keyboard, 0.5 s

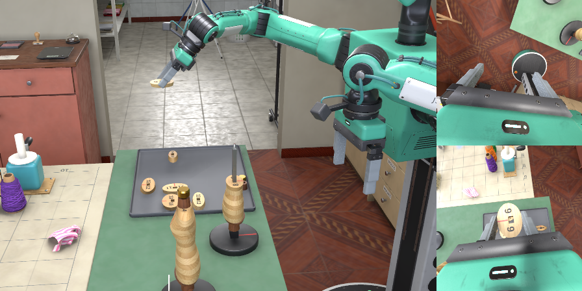R -180 531 1563, -64 77 -9, -15 -1 99, 52. L 256 487 880, 0 100 0, -26 0 97, 110. Base. Camera 1714, 0 44 90, 100 1 0

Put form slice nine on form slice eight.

R> d71 s115 q29 x18
